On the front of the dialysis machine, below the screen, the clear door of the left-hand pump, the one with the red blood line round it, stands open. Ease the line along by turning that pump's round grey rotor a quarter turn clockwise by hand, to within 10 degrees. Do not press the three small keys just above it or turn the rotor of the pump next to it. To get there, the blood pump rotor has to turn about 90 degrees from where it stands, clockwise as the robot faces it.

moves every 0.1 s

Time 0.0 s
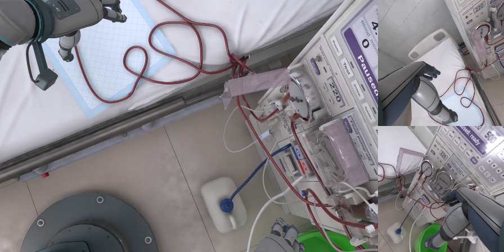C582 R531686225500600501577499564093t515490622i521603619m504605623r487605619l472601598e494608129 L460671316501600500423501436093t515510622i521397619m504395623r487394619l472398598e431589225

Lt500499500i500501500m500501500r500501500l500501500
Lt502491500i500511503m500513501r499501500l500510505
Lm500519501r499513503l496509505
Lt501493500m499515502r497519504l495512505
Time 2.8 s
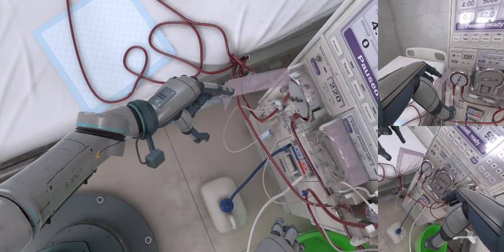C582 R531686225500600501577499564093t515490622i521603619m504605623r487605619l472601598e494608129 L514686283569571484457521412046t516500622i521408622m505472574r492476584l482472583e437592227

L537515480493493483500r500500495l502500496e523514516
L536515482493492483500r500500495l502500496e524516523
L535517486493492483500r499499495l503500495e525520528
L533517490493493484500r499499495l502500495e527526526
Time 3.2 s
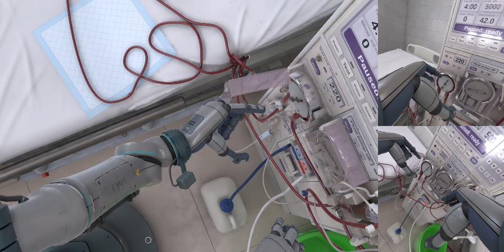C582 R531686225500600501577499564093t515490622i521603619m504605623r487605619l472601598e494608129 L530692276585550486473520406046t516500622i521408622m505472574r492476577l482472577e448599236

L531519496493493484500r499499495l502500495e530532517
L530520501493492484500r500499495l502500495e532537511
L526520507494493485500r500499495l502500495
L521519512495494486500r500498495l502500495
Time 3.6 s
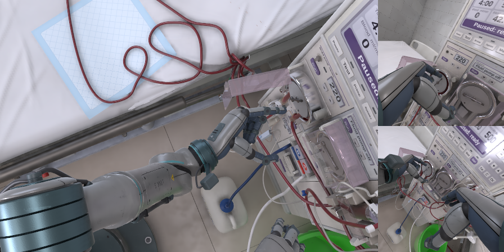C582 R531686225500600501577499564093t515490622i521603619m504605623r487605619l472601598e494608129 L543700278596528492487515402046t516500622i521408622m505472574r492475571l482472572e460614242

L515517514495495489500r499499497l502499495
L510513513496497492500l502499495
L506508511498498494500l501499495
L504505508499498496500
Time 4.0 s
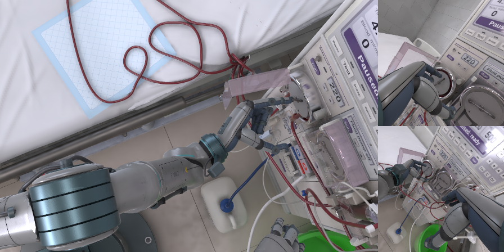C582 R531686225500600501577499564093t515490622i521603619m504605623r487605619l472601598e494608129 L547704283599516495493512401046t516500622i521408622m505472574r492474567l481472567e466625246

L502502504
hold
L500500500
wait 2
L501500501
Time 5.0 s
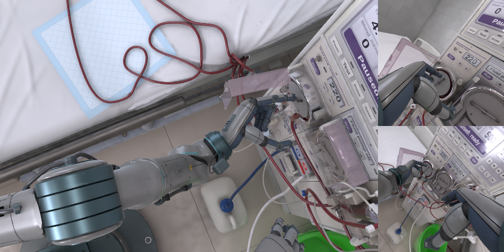C582 R531686225500600501577499564093t515490622i521603619m504605623r487605619l472601598e494608129 L549705284599515496494511401046t516500622i521408622m505472574r492474568l481471565e467628247

L505501502
L505500502
L505500502
L505500502
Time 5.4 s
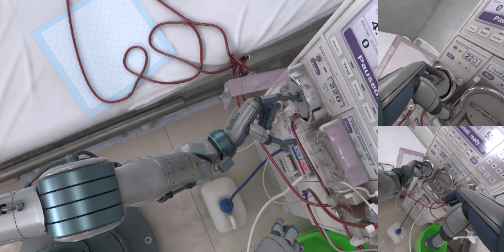C582 R531686225500600501577499564093t515490622i521603619m504605623r487605619l472601598e494608129 L551705285599515496494511401045t516500622i522408622m505472574r492474568l481471565e467629248

L500500500i499501500
L500500499i499504501
Li499502500
Li500499500
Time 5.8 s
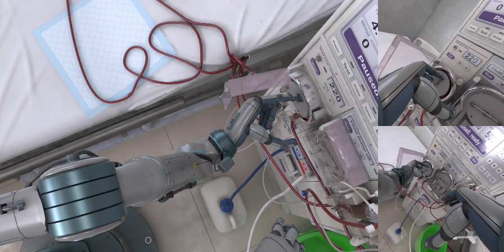C582 R531686225500600501577500564093t515490622i521603619m504605623r487605619l472601598e494608129 L551706285599516496494511401044t516500622i520411623m505472574r492474568l481471565e467629248

Li501497499
hold
L501501499
L503502495503504502500i500499500
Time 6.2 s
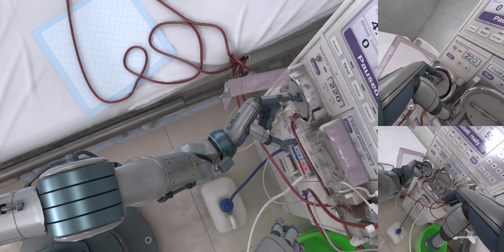C582 R531686225500600501577499564093t515490622i521603619m504605623r487605619l472601598e494608129 L551705285599516496494511401045t517500622i521408622m505472574r492474568l481471565e467629248

L505504492506508505500
L507505492508508506500i499499500
L510506492510507507500i500501500
L510507493513506509500i500506501
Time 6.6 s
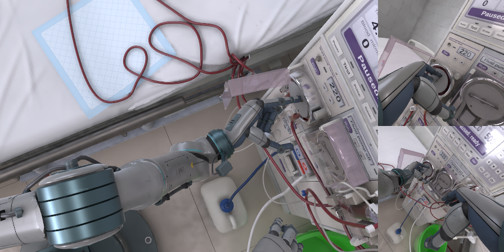C582 R530686225501600501577499564093t515490622i521603619m504605623r487605619l472601598e494608129 L551707283597524491485522404048t516500622i520402621m505472574r492474568l481471565e467630246

L510509494515505511500i501512502e500501500
L509510495516505512500i502513503e500501502
L509511496516506512500e500501502
L509511496516506512500e500502503
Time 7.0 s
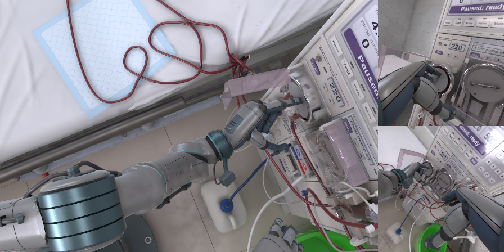C582 R530686225501600501577499564093t515490622i521603619m504605623r487605619l472601598e494608129 L551710282592538496479542411049t516500622i520401620m505472574r492474568l481471565e468630244

L508512497516506512500e500502501
L507512497516506513500e500501503
L506513498516505513500e500501503
L506513499515505513500e501503502
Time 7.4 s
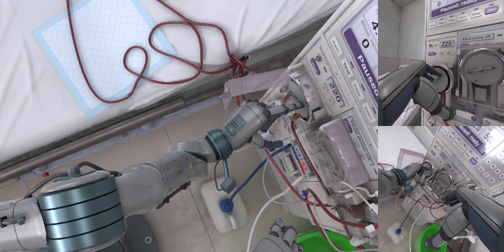C582 R530686225501600501577499564093t515490622i521603619m504605623r487605619l472601598e494608129 L550712283586551505470559425048t516500622i520404621m505472574r492474568l481471565e468630244

L506513500515505513500e500502504
L506513501516505513500e499501506
L505514502516505513500e499502508
L505514503516505513500e500503504
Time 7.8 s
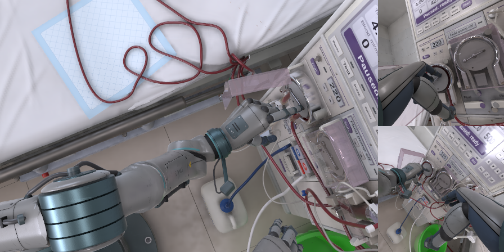C582 R530686225501600501577499564093t515490622i521603619m504605623r487605619l472601598e494608129 L549714284579560517459571443047t516500622i520405622m505472574r492474568l481471565e468630245

L504513503515505513500e500502504
L504513504515505513500e500502505
L504513505515504512500e501503502
L504512505512503510500e501504502
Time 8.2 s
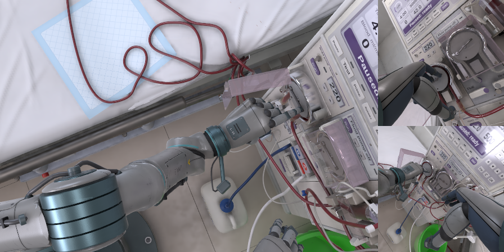C582 R530686225501600501577499564093t515490622i521603619m504605623r487605619l472601598e494608129 L548716286572563529447577463047t516500622i520405622m505472574r492474568l481471565e468631244

L504511504507502509500e499501504
L505511503503502507500e499500505
hold
hold
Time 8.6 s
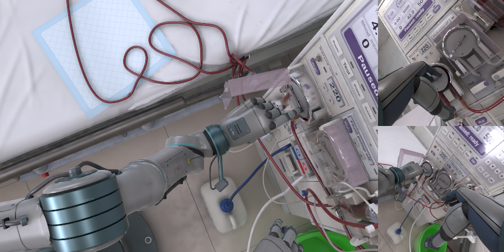C582 R530686225501600501577499564093t515490622i521603619m504605623r487605619l472601598e494608129 L548717287570564533444577470047t516500622i520405622m505472574r492474568l481471565e468631245

hold
L504511504504501507500
L503513507509502509500e500503504
L503514508511502510500e499503509
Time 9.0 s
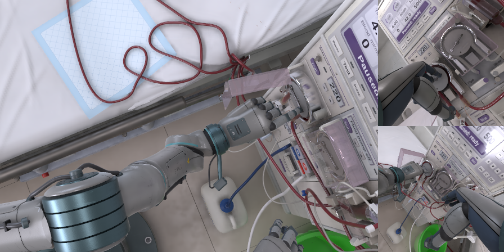C582 R530686225501600501577499564093t515490622i521603619m504605623r487605619l472601598e494608129 L547717287568563537441577477047t516500622i520405622m505472574r492474568l481471565e469632244

L502513509510502510500e499502507
L503513509508501509500
L503512508505501508500
L504511507502500506500
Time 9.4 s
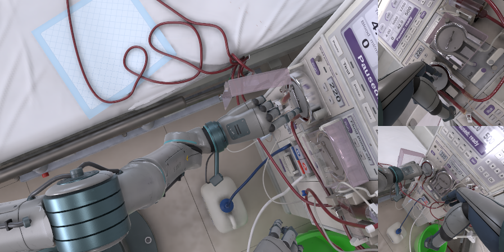C582 R530686225501600501577499564093t515490622i521603619m504605623r487605619l472601598e494608129 L547718289565562544435576489047t516500622i521405621m505472574r492474568l481471565e469633244

L504511506
hold
hold
L503500501
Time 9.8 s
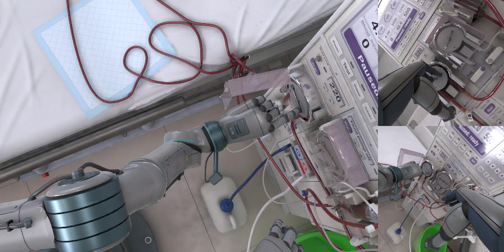C582 R530686225501600501577499564093t515490622i521603619m504605623r487605619l472601598e494608129 L547718289565562544435576490048t516500622i522404621m505472574r492474568l481471565e469633244

L499492496e492480504
L488492489i501508501e490477506
L475496482e493482499
L465498475e493483498
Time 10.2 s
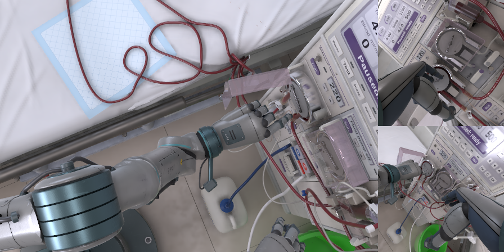C582 R531686225500600501577500564093t515490622i521603619m504605623r487605619l472601598e494608129 L541716285563564544433573489042t516500622i522414623m505472574r492474568l481471565e466625245

L461500469e494485494
L461501467e494487496
L463501468e495490499
L472500475e496494503
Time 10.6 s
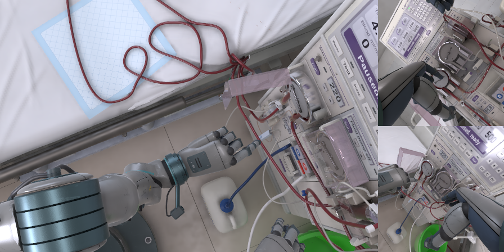C582 R531686225500600501577500564093t515490622i521603619m504605623r487605619l472601598e494608129 L524716271562565544432573489042t516500622i522415623m505472574r492474568l481471565e463619243

L481500482e499497500
L491501491
L498501497
hold
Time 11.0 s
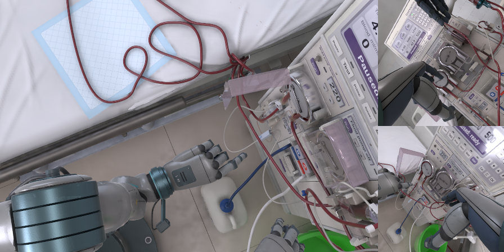C582 R531686225500600501577499564093t515490622i521603619m504605623r487605619l472601598e494608129 L519716266562565544432573489042t516500622i522415623m505472574r492474568l481471565e463619243

hold
Lt499496500i499494499m500492520r498493522l501497514
L500500500t499508500i499483497m499452548r496455551l495471539
Lt499510500i499483496m499430546r493424548l490431533
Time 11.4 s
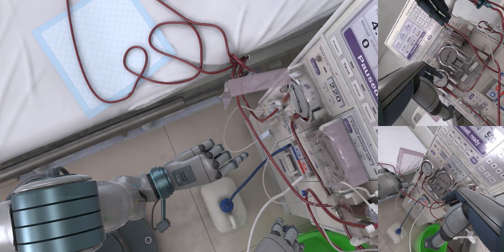C582 R531686225500600501577499564093t515490622i521603619m504605623r487605619l472601598e494608129 L519716266562565544432573489050t516500622i522408622m505462597r490466594l480467583e463619243

Lr498429526l491437519
Lm500466504r500462503l496460498
Lm500485499r501486497l500488495
Lm500492499l500492496
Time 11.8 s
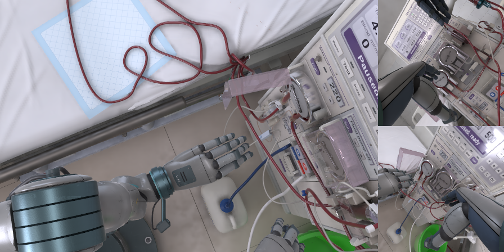C582 R531686225500600501577499564093t515490622i521603619m504605623r487605619l472601598e494608129 L519716266562565544432573489093t515509622i521396619m504400623r488398621l472405601e463619243

hold
hold
hold
hold
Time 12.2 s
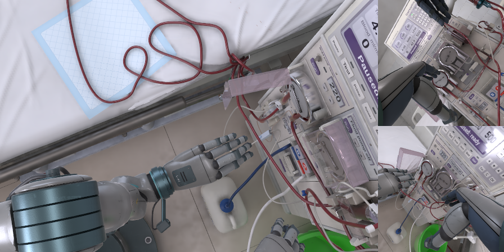C582 R531686225500600501577499564093t515490622i521603619m504605623r487605619l472601598e494608129 L519716266562565544432573489093t515510622i521396619m504395623r487394620l472399599e463619243

hold
hold
hold
hold
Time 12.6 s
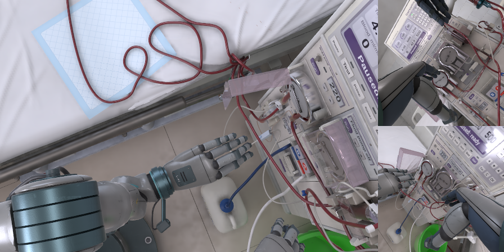C582 R531686225500600501577499564093t515490622i521603619m504605623r487605619l472601598e494608129 L519716266562565544432573489093t515510622i521396619m504395623r487394620l472399599e463619243

hold
hold
hold
hold
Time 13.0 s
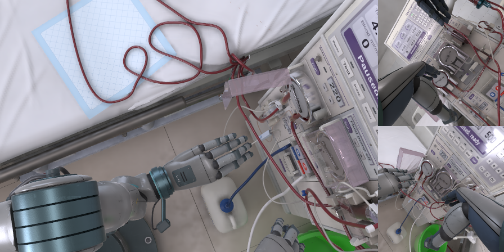C582 R531686225500600501577499564093t515490622i521603619m504605623r487605619l472601598e494608129 L519716266562565544432573489093t515510622i521396619m504395623r487394620l472399599e463619243

done
